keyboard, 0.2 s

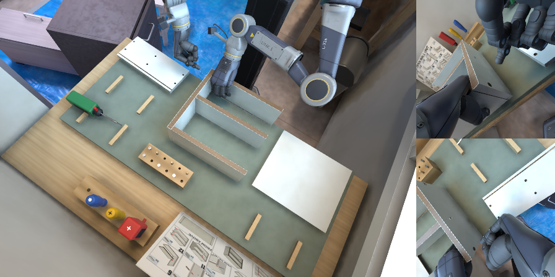R 13 705 542, 73 50 -46, -58 82 -3, 0, tips 21 44 80, 17 47 124, 6 43 74, -10 40 66, -22 39 60. L 103 771 489, 16 98 -9, 58 -2 82, 10, tips 6 -31 123, 20 -56 125, 5 -56 125, -13 -55 121, -28 -54 109. Base. Camera 840, 7 93 35, 100 -7 0

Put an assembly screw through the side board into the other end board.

R> a5 r20 w3 L> f3 x10 thumb -2 0 1
